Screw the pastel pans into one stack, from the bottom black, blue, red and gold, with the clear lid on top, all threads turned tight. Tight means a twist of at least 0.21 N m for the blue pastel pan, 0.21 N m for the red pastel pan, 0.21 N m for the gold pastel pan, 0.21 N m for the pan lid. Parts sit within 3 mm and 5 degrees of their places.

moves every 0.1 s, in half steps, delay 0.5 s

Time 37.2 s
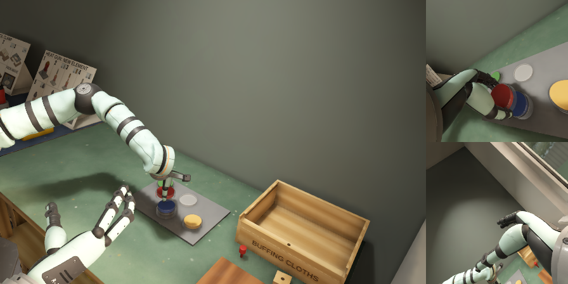C528 R466569335483485597596475513080t513490603i518589604m503590605e420642259 L481651449500600500500500400055t512494605i518427605m503427605e420584465

L497500501
hold
hold
hold
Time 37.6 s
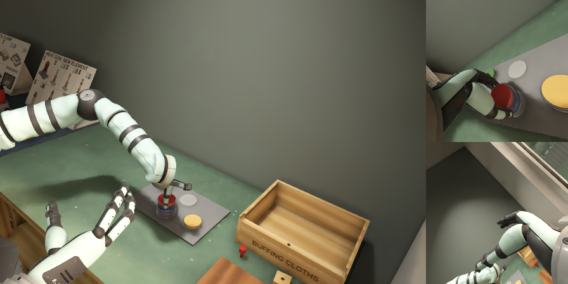C528 R466569335483485597596475513080t513490603i518589604m503590605e420642259 L482656448500600500500500400055t512494604i518427605m503427605e422587463

hold
L495496502
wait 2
Lt504464492
hold
L497498501
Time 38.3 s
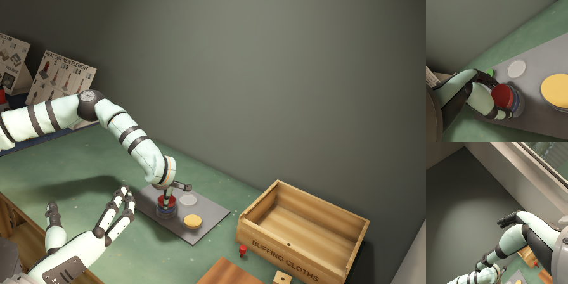C528 R466569336483485597596475513080t513490603i518589604m503590605e420642259 L482657448500600500499500400055t512494604i518427605m503427605e422588463

L497500501
L497504501
L498506499
L497508501500506500500
L497506501500532500500
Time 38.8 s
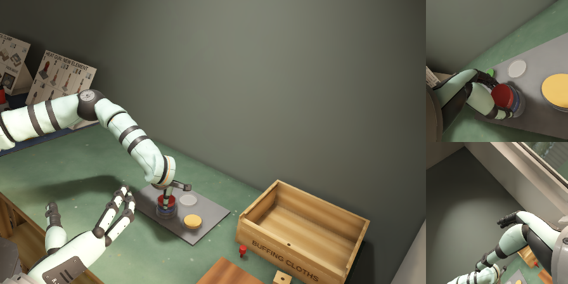C528 R466569336483485597596475513080t513490603i518589604m503590605e420642259 L481657448500600500499500400055t513494605i518427605m503427605e422588463

L497508501500560500500
L497508501499584502500t501465492m501513498
L497508501499598502500
L496508500498604499500
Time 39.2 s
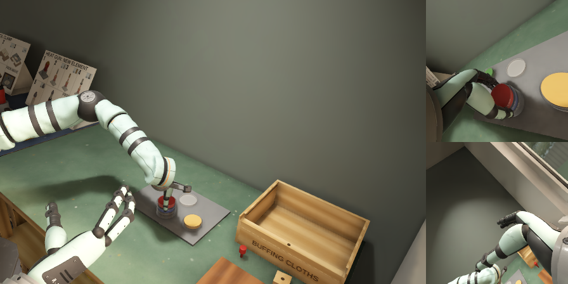C528 R466569336483485597596475513080t513490603i518589604m503590605e420642259 L482658448500600500500500400055t513494605i518427605m503427605e422589463

L496508500498604499500e442532574
L495508502500604500500e445528563
L495508502499606502500e449526551
L495508502499606502500
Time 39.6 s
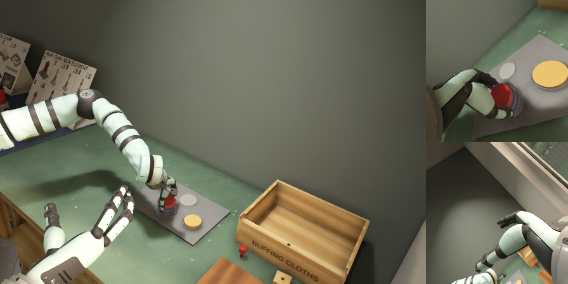C528 R465569335483485597596475513080t513490603i518589604m503590605e420642259 L482658448500600500459500409055t514494605i518427605m503427605e417591473

L495508502498606499500
L495510502497606501500
L497510503499604502500
L497508503500604500500
